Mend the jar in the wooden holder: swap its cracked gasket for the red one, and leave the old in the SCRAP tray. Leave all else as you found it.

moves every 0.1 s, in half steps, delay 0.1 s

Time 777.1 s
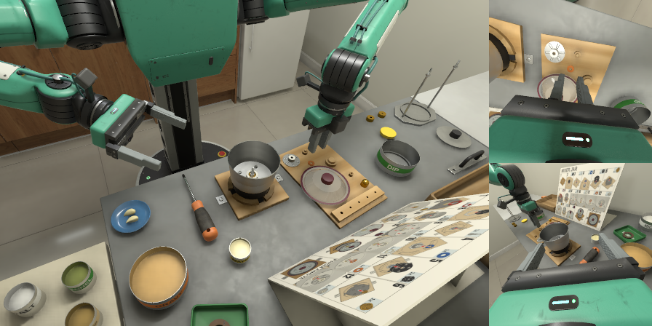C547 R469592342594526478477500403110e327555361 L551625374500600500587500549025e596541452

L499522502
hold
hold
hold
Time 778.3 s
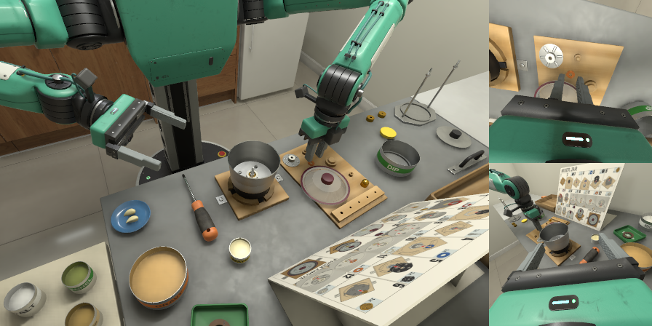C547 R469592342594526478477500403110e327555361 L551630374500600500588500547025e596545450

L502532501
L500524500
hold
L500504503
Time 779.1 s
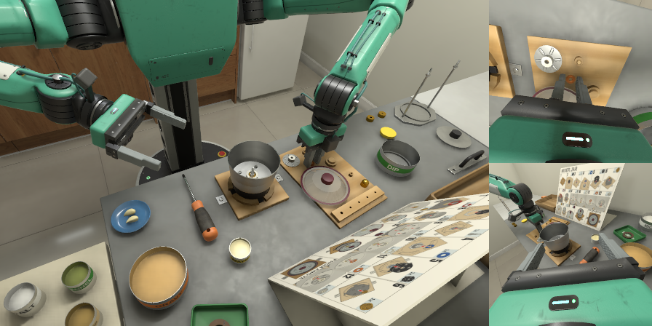C547 R469592342594526478477500403110e327555361 L551636373500600500589500546019e596548448

L500504503500500500497
hold
L500504503500500500497
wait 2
L500482503
L500458503500500500497e498478509
L500422503e496462517
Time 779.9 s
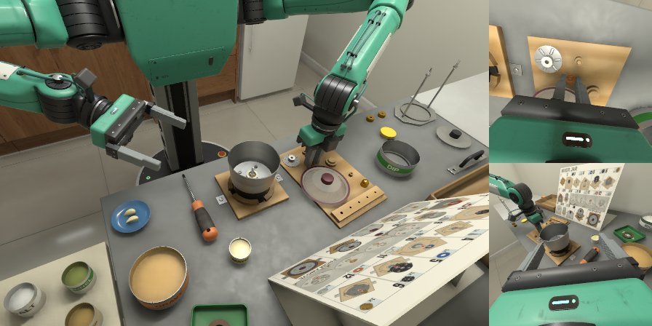C547 R469592342594526478477500403110e327555361 L551635373500600500589500546018e596548449

L497398503e495454522
L490392499e491456514
L482404493e486462501
L466426484e479468482
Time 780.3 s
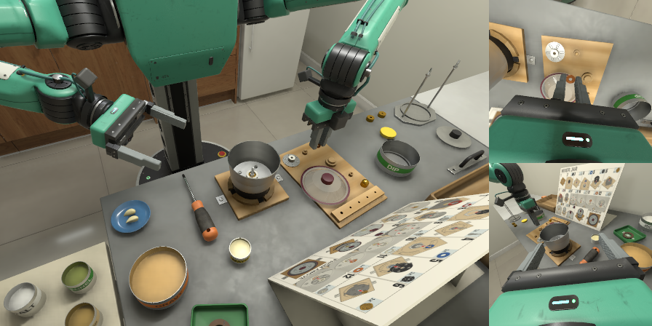C547 R469592342594526478477500403110e327555361 L550616373500600500589500546018e595539452

L448448475e471472463
L429468464e461476441
L414486456e452484426
L404496453499502502500e445490420
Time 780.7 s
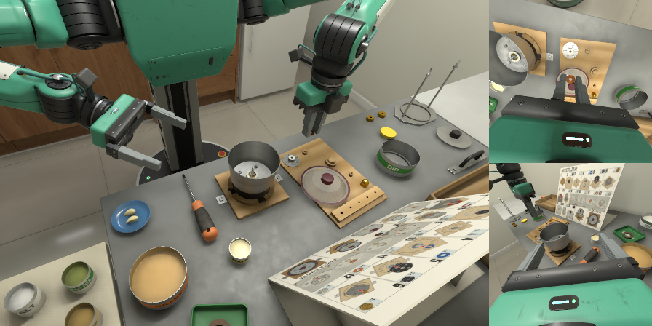C547 R469592342594526477477500403110e327555360 L540604368500600500589500546018e589532446

L402498449e439494417
L403498450e436496420
L410504455e437502426
L430526468e451512440
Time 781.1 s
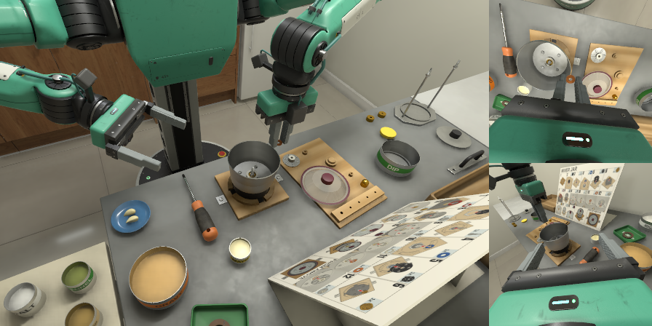C547 R469592342594526478477500403110e327555360 L522604358500600500589500545018e576530429

L457544480500502500500
L482532493
L494512500
hold
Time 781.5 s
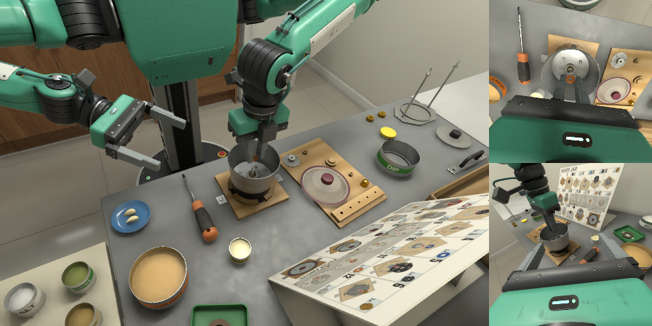C547 R469592342594526478477500403110e327554360 L508611351500600501590500545018e569533419

hold
L502498501
hold
L503508503
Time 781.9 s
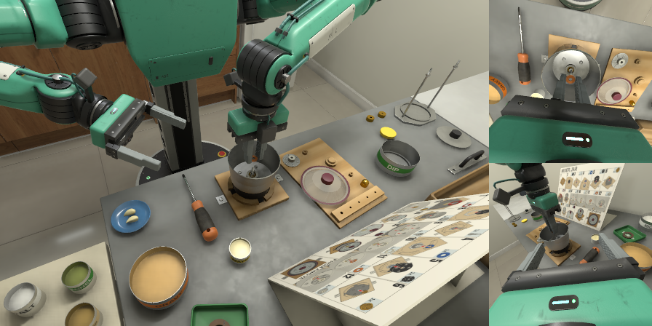C547 R469592342594526478477500403110e327555360 L508611351500600500590500545018e569533419

L504526501
L504534501
L503526500
L500516503
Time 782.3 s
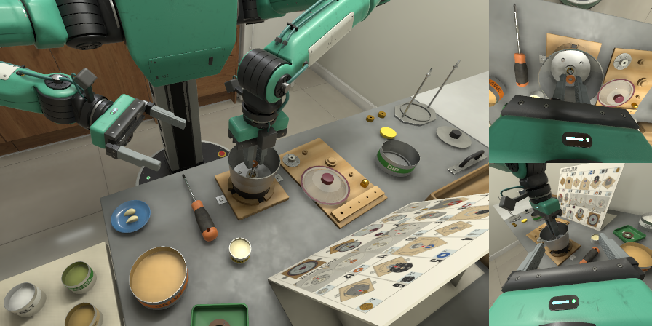C547 R469592342594526478477500403110e327555360 L509615351500600500590500545018e569535418

L500508503
L500508503
L502508501
L502506504
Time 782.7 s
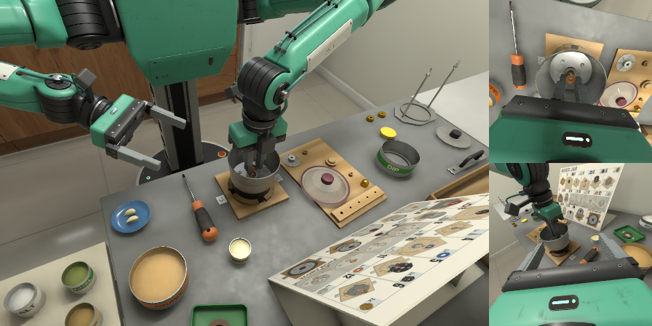C547 R469592342594526478477500403110e327555360 L509618351500600500590500545018e569537418

hold
L502502501
hold
hold
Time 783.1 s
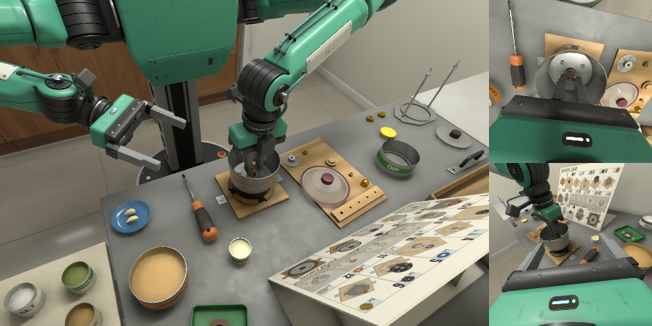C547 R469592342594526478477500403110e327555360 L509619351500600500590500545018e569537418

L500514503
L502524504e497508495
L500528503
L500524503
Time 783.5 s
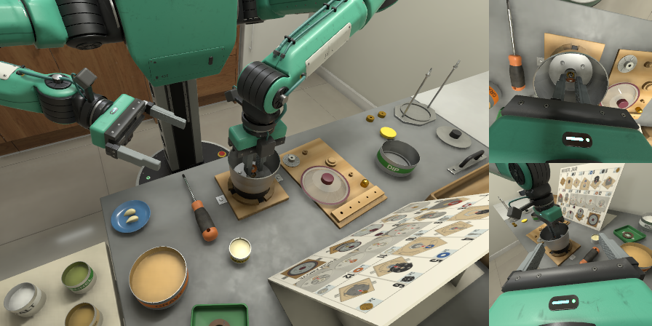C547 R469592342594526478477500403110e327555360 L509620351500600500589500545019e569538417

hold
hold
hold
L500474503
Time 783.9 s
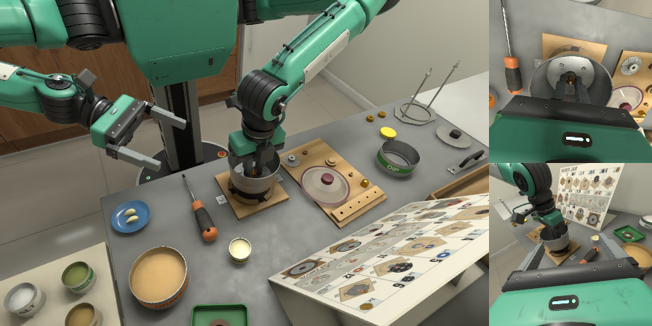C547 R469592342594526478477500403110e327555361 L509624351500600500590500545018e569539417

L500450503
L500436503
L500440503e497474510
L500460503
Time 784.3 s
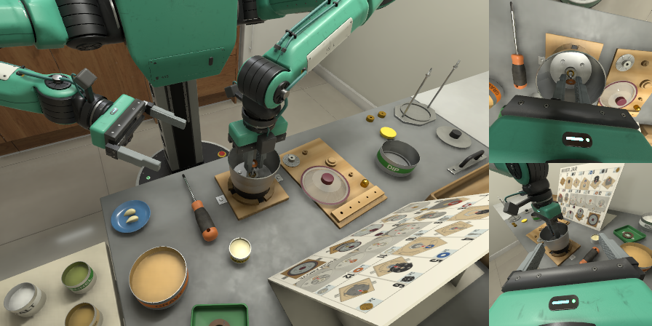C547 R469592342594526478477500403110e327555361 L509616351500600500590500544018e569536418

L500484503
hold
hold
hold
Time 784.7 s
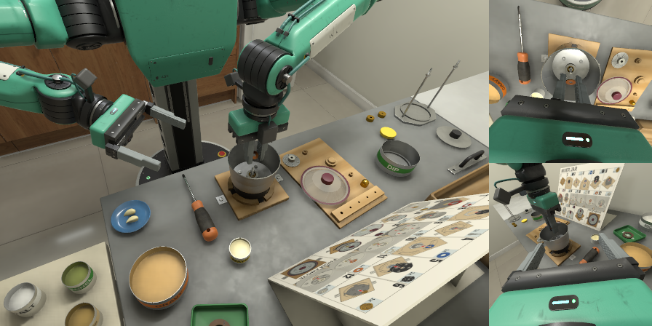C547 R469592342594526478477500403110e327555361 L509611351500600500590500545018e569533419

hold
hold
L502498504
hold
L502498504
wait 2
L500514506500500500508
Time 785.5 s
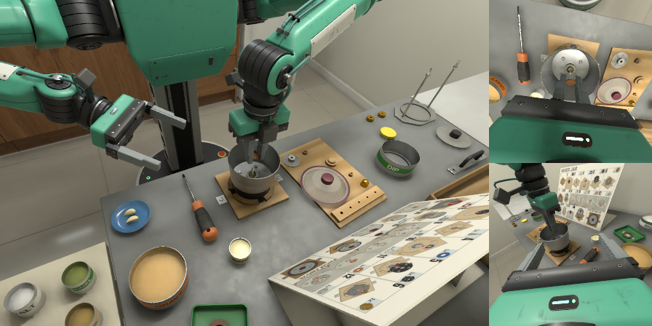C547 R469592342594526478477500403110e327555361 L509611351500600500590500545018e569533420

L499530507
L499538507
L499532504
L499520504
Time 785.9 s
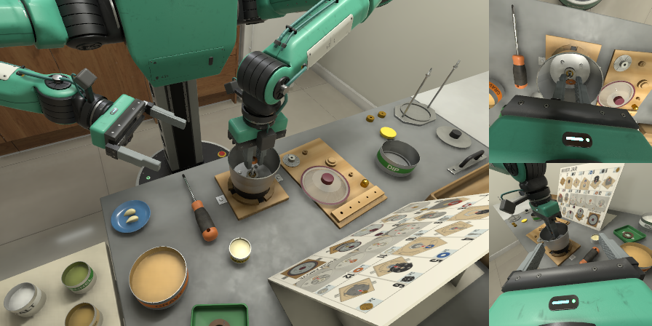C547 R469592342594526478477500403110e327555361 L508617352500600500590500545018e569535419

L500510503
L500506503
L502506501
L502506501
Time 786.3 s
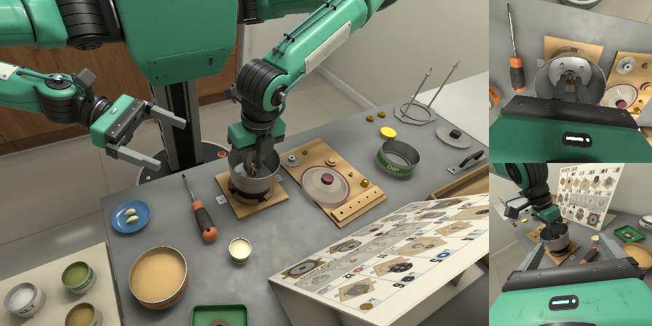C547 R469592342594526478477500403110e327555361 L508620352500600500590500545018e570537418

L500506503
hold
hold
hold
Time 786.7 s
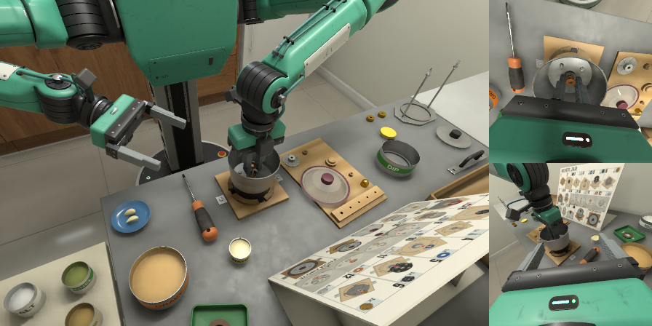C547 R469592342594526478477500403110e327555361 L508621352500600500590500545018e570538418

L500502503
Le497500497
hold
L502500501
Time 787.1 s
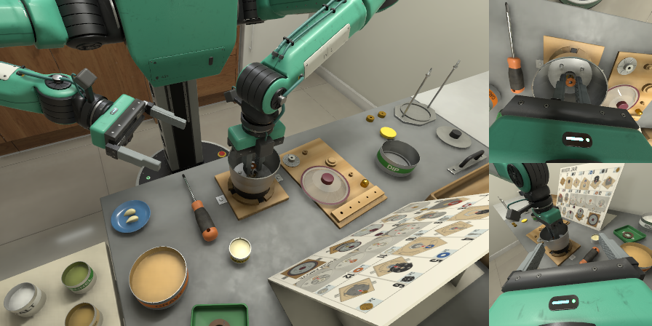C547 R469592342594526478477500403110e327555361 L508621352500600500590500545018e569538417

hold
hold
L500496503
L500494503
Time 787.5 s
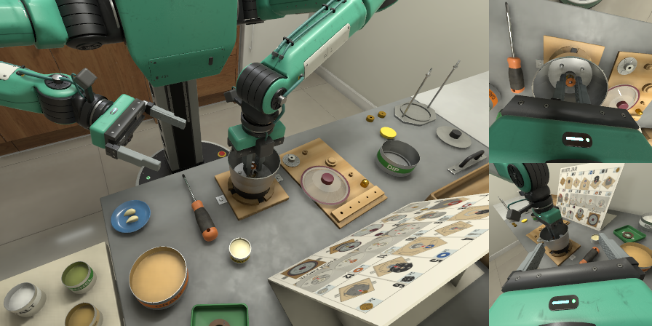C547 R469592342594526478477500403110e327555361 L508621352500600500590500545018e569538417

L502494501
L503496500
L503498497
L503498497
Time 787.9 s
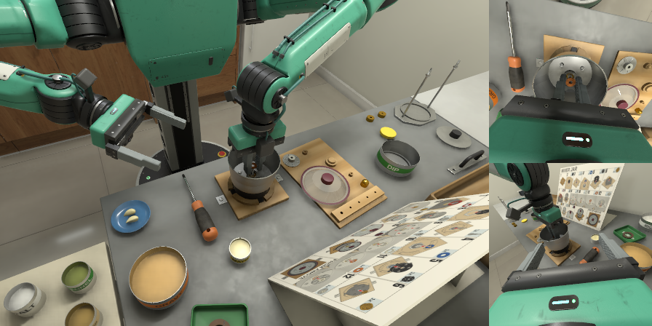C547 R469592342594526478477500403110e327555361 L509620352500600500590500545018e569537418

hold
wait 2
L502500501
L502502501
L500504503
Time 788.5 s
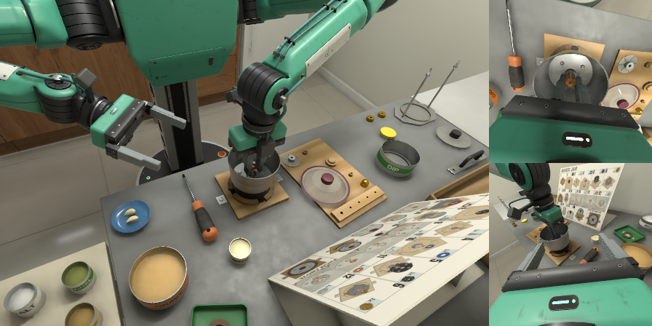C547 R469592342594526478477500403110e327555361 L509620351500600500590500545018e569538417

L500504503
L500504503
L500504503
L500504503
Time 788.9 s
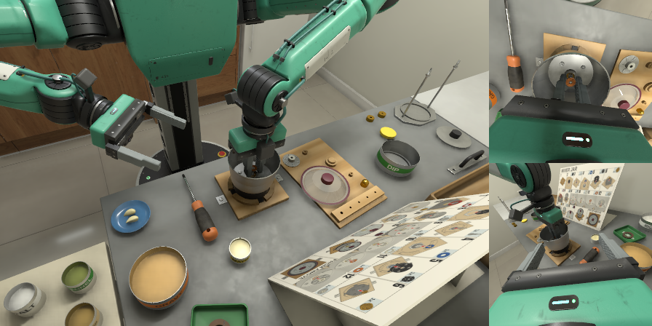C547 R469592342594526478477500403110e327555361 L509622351500600500590500545018e569538417

hold
L502500501
hold
L502500504
hold
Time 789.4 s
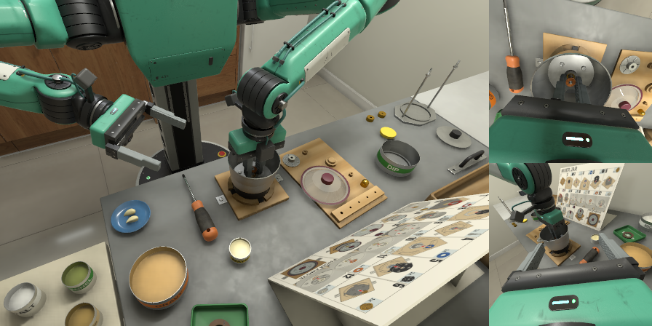C547 R469592342594526478477500403110e327555361 L509623351500600500590500545018e569539417

hold
hold
L502500501
L500504500
hold
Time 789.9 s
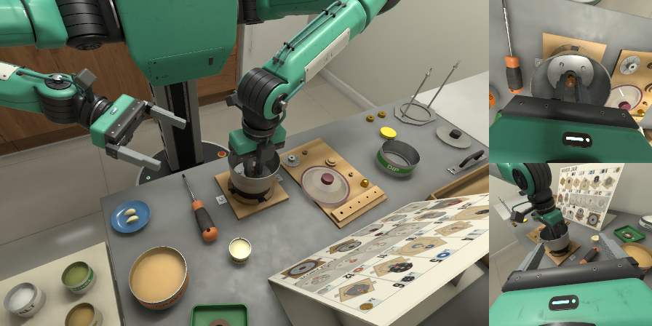C547 R469592342594526478477500403110e327555361 L509623351500600500590500545018e569539417

L500500503500500500510
L502498504499500502506
hold
hold
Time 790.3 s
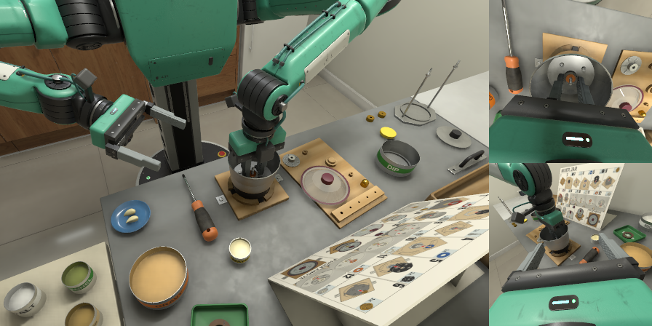C547 R469592342594526478477500403110e327555361 L509623351499600500590501545024e569539417

hold
hold
L500480503
L500462503e493478505
L500452503e494474508
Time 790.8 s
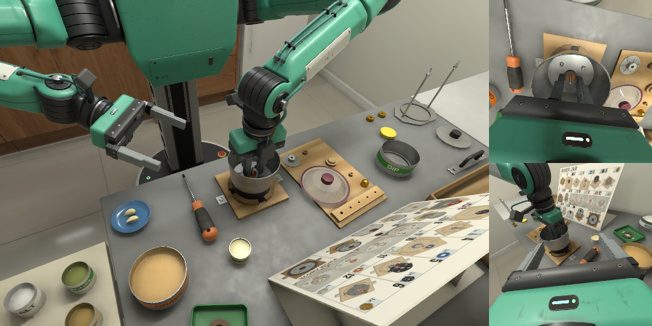C547 R469592342594526478477500403110e327555361 L509621351499600500590501545024e570539417

L502450504
L511436512
L523426522500500500503
L543444542
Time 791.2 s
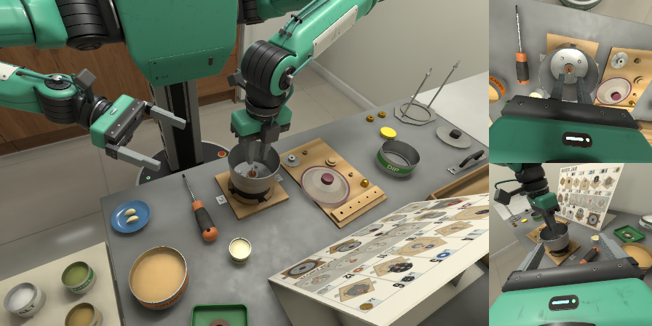C547 R469592342594526478477500403110e327555361 L510609352499600500589501545024e570533420

L563476558500498500500e548486561
L577496567e557494572
L578502568e558504575
L569510564e551512567
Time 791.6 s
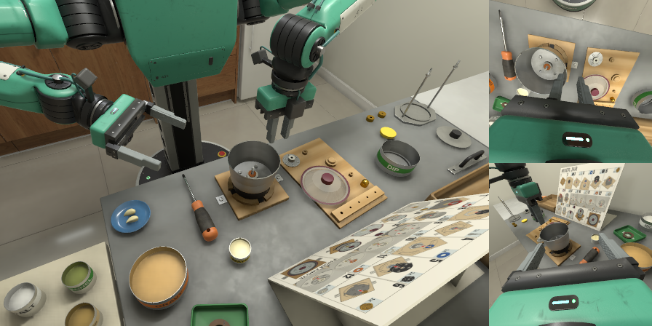C547 R469592342594526478477500403110e327555360 L524604364499600499589501545027e580529434

L559522555
L546546541
L535572532501498498500
L520594520e515538497
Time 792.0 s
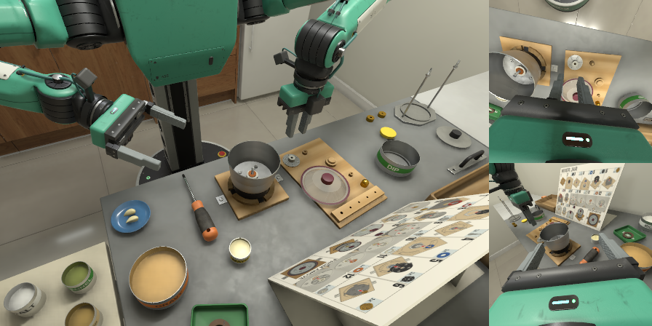C547 R469592342594526478477500403110e327555361 L535612374499600500589501545027e590533446

L506596508e505538481
L500564503
L499522502
hold
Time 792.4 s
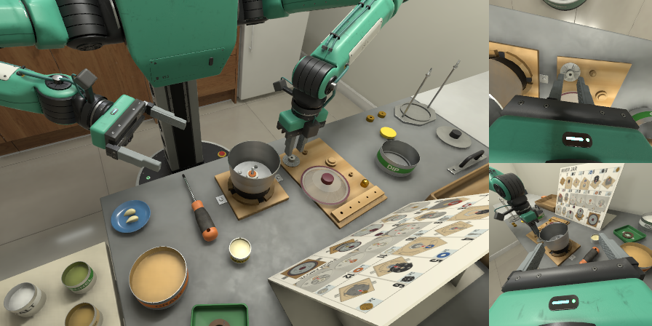C547 R469592342594526478477500403110e327555361 L537628375500600500589500546027e592541445

hold
L500518503
L500536503
L500538503
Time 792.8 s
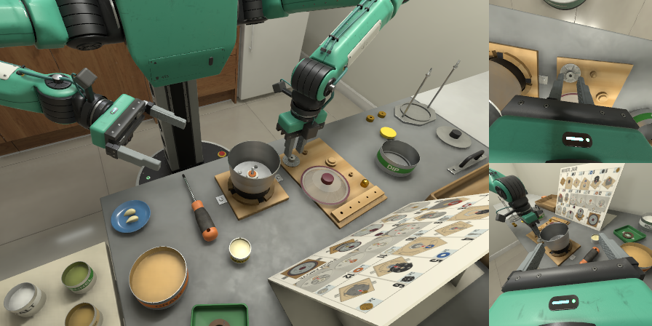C547 R469592342594526478477500403110e327555361 L537630376500600500589500546027e592542444

L500524500
L499512502
hold
hold
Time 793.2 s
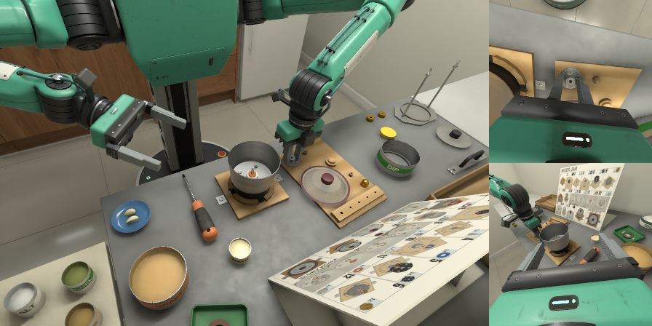C547 R469592342594526478477500403110e327555361 L537635375500600500589500546027e592545442

L500498503500500500495
hold
hold
L502498501500500500495
hold
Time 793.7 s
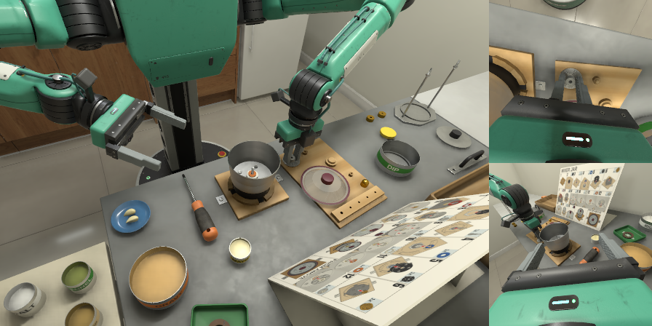C547 R469592342594526478477500403110e327555361 L537635376500600500589500546022e592545442

L500498503500500500495
hold
L500498503499500502495
L500498503499500502504
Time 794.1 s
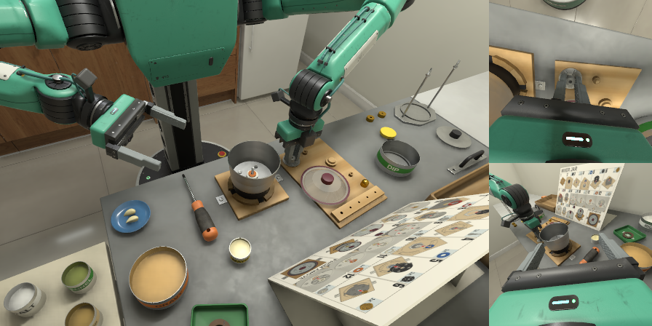C547 R469592342594526478477500403110e327555361 L537635376500600500589500546017e592545442

hold
hold
L500478500
L500454500e495474506
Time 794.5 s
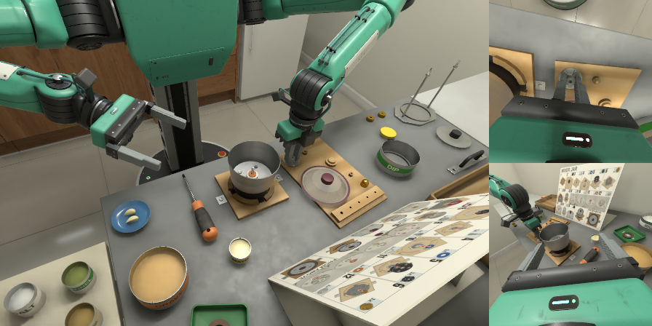C547 R469592342594526478477500403110e327555361 L537635376499600500589501546017e593545443

L500424503
L497408503
L496402499
L490410494e485460506
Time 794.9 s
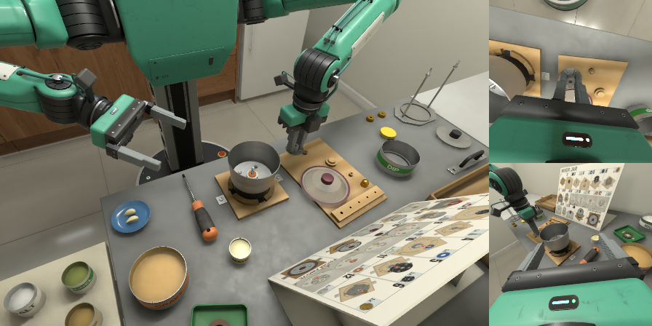C547 R469592342594526478477500403110e327555361 L537621375499600500589501546017e592538446

L477426484
L465444473
L451464459
L440480450
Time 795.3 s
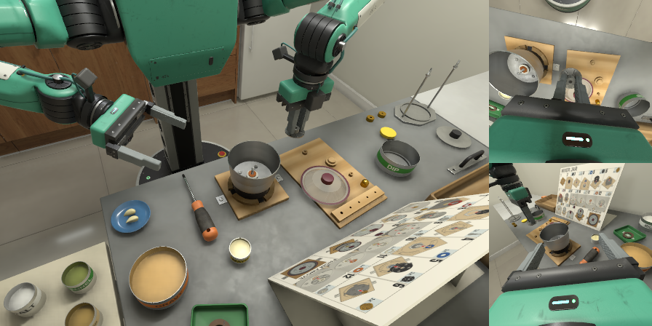C547 R469592342594526478477500403110e327555361 L532605372499600500589500546017e588531445

L428490442498502499500e442490425
L425498440e438492424
L428502442e440500429
L437512450e449512436
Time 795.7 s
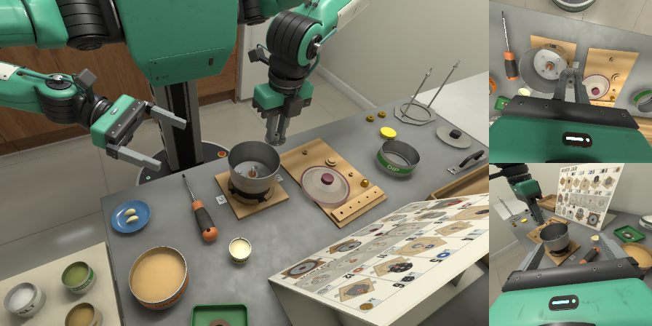C547 R469592342594526478477500403110e327555361 L518603360500600500589500545017e577529430

L460536467e466522453
L482554485499502502500e483528467
L494540498
hold
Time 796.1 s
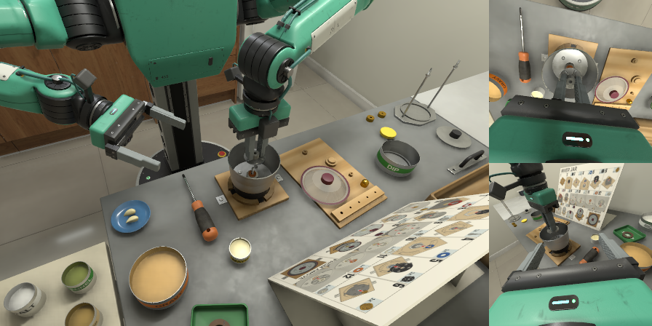C547 R469592342594526478477500403110e327555361 L508610352500600500589500545017e569532420

hold
hold
L503510503
L504522501
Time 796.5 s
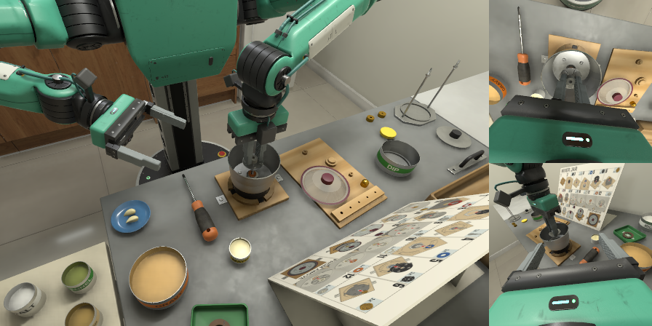C547 R469592342594526478477500403110e327555361 L508612352500600500590500545017e569533419

L503524503
L503514503
L502506504
hold
